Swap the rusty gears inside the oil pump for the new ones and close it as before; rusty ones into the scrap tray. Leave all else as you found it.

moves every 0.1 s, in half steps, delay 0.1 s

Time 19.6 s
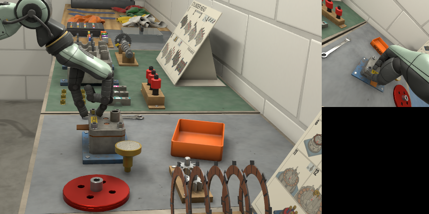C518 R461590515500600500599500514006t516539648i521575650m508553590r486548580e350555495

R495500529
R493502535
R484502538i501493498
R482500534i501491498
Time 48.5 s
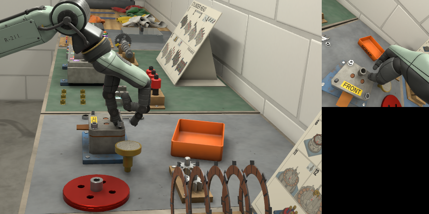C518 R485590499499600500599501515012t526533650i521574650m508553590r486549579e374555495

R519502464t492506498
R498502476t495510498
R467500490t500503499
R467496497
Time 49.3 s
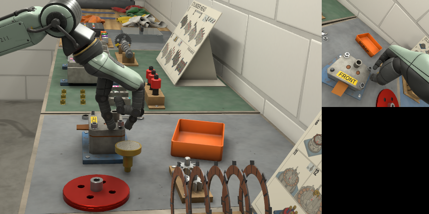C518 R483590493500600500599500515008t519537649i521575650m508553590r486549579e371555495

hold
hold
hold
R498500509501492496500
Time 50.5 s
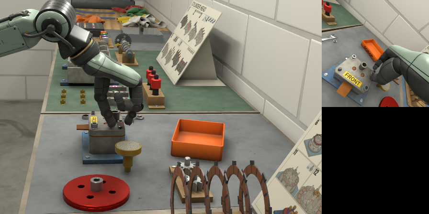C518 R482589499507600502596493527008t519537649i521575650m508553590r486549579e367555495

Rt500507500i500495500
hold
Rt500506500i501495500
Rt500503499i500497499
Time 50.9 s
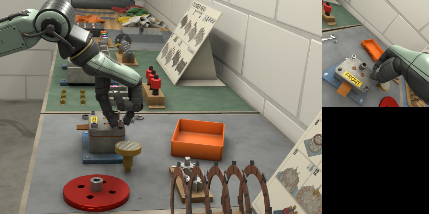C518 R482589499507600502596493527001t519542650i521571651m508553590r486549579e367555495

Rt501507498i501493498m500499498r500500499
Rt502511496i502489496m500499496r500500496
Rt502512496i502489496
Rt501513496i502488496m500500496r500500496
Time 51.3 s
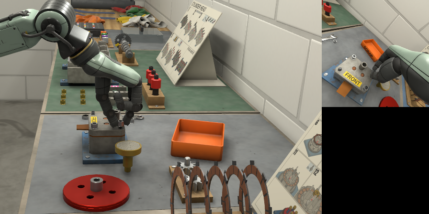C518 R482589499507600502596493527000t519543649i522570650m508552586r486549576e367555495

R500498500m500500496r500500497
R500494500t501512496m500500496r500500497
Rm500500496r500501497
hold
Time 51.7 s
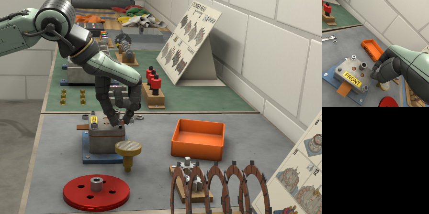C518 R482589499507600502596493527000t519544649i522570650m508552582r486549572e368555495

Rm500500496r500501497
R500496500
R500482503m500500497r500501497
R504466511m500501498
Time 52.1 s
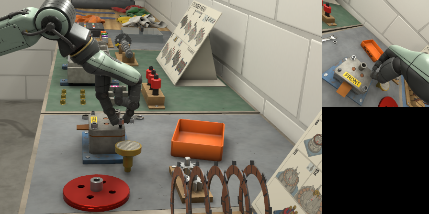C518 R482587499507600502596493527000t519544649i522570650m508552578r486550569e368555495

R517466538500502500500
R529474567499506502500
R538494586499508502500
R541514591500508500500
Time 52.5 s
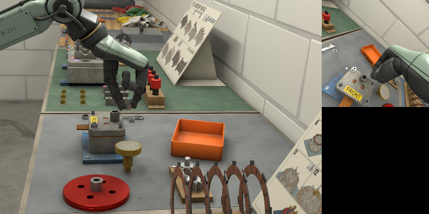C518 R489583514506600501597494522000t519544649i522570650m508553577r486551568e374555497

R539532587501508498500
R536544585501506498500
R532556580501506498500
R532564574501506498500
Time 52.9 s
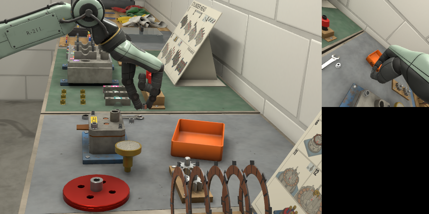C518 R496591530506600501598494518000t519544649i522570650m508553577r486551568e381553501

R525570559501506498500t503512497m500501499r500501499
R519570544501504498500
R509560524
R502540507
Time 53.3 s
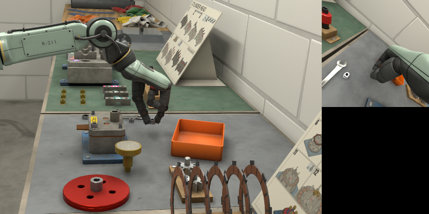C518 R500605540506600501599494515000t520543649i522570650m508554576r486552567e386552505

R500522500
hold
hold
hold
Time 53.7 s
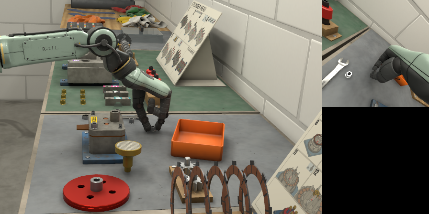C518 R501608541507600501599493515000t520543649i522570650m508554576r486552567e386552505

hold
Rt501506498i501494498
Rt499500500i500499500
Rt500499500i500501500
hold
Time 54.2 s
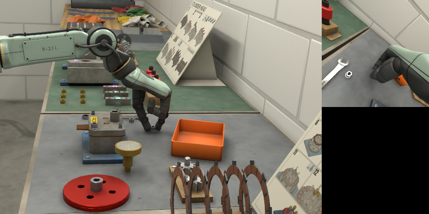C518 R501608541507600501599493515001t520543649i521572651m508554576r486552567e386552505

Rt500498500i500500499
Ri500500499
R498502499t500494500i500503500
Rt500494500i499504500
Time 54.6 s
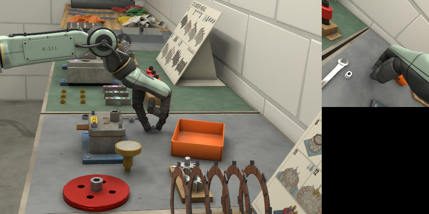C518 R501608540507600501599493515003t520542649i521574650m508554576r486552567e385552505

Rt500493500
Ri499500500
R498488499i501498500
R498464496t500497501
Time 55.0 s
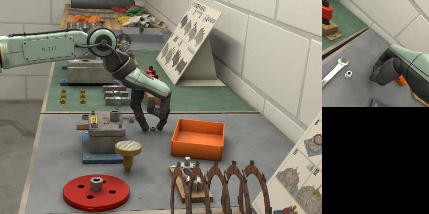C518 R500607540507600501599493515010t520536648i521576650m508554576r486552567e385552504

R492438484i500499500m500500502r500498504
R478426463499500502500t500501500m500498508r500497507
R467424445t499502500m500499505r500498509
R459428434500500503500m500499508r500499507
